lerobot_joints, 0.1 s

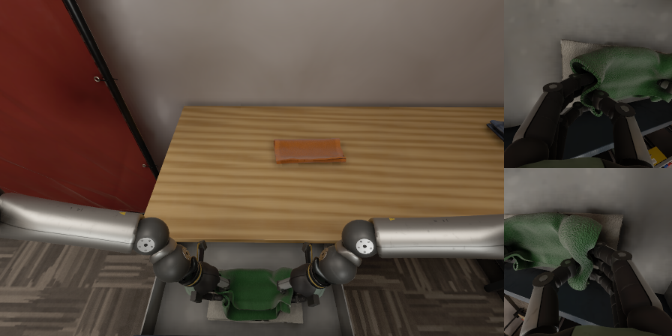R joints 61 50 -107 126 -46 -29 -120, 292 -109 721, -1 32 -95, 0 -95 -32, 7, tips 0 -17 146, 23 -1 145, 0 7 148, -23 1 145. L joints 70 45 -118 126 -40 -29 -116, 296 95 725, 0 -33 -94, -1 -94 33, 1, tips 0 6 145, 23 -1 145, 0 -13 148, -23 4 143. Torso joints 719. Base. Head 0 49. Camera 132 0 1443, 66 0 -75, 0 -100 0
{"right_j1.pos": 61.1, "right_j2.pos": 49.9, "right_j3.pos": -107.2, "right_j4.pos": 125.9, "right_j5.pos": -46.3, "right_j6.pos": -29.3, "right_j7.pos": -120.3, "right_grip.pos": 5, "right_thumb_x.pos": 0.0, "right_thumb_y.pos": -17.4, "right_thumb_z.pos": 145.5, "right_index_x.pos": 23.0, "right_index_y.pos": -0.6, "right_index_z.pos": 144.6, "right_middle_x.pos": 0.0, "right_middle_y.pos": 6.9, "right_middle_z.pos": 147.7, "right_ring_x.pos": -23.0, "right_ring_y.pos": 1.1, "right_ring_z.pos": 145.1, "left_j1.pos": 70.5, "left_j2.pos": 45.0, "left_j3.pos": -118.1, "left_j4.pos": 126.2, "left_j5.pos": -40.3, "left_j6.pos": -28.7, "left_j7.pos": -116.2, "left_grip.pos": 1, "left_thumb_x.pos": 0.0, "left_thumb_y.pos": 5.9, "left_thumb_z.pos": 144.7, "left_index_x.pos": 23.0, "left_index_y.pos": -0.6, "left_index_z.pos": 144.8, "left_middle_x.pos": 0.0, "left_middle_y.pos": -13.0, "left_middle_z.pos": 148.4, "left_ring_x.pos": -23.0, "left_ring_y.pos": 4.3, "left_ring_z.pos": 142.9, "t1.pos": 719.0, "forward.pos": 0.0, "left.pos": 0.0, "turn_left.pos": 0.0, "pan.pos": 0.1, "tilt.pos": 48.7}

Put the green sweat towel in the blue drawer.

{"right_j1.pos": 59.9, "right_j2.pos": 49.8, "right_j3.pos": -107.5, "right_j4.pos": 124.3, "right_j5.pos": -44.5, "right_j6.pos": -29.6, "right_j7.pos": -122.6, "right_grip.pos": 0, "right_thumb_x.pos": 0.0, "right_thumb_y.pos": 6.2, "right_thumb_z.pos": 134.1, "right_index_x.pos": 23.0, "right_index_y.pos": -7.7, "right_index_z.pos": 140.9, "right_middle_x.pos": 0.0, "right_middle_y.pos": -8.2, "right_middle_z.pos": 141.0, "right_ring_x.pos": -23.0, "right_ring_y.pos": -6.9, "right_ring_z.pos": 141.0, "left_j1.pos": 69.2, "left_j2.pos": 44.9, "left_j3.pos": -118.3, "left_j4.pos": 124.4, "left_j5.pos": -38.8, "left_j6.pos": -28.5, "left_j7.pos": -118.2, "left_grip.pos": 0, "left_thumb_x.pos": 0.0, "left_thumb_y.pos": -14.6, "left_thumb_z.pos": 133.1, "left_index_x.pos": 23.0, "left_index_y.pos": 6.6, "left_index_z.pos": 141.3, "left_middle_x.pos": 0.0, "left_middle_y.pos": 4.6, "left_middle_z.pos": 141.6, "left_ring_x.pos": -23.0, "left_ring_y.pos": 6.3, "left_ring_z.pos": 141.9, "t1.pos": 718.9, "forward.pos": 0.0, "left.pos": -0.1, "turn_left.pos": 0.0, "pan.pos": 0.1, "tilt.pos": 48.8}
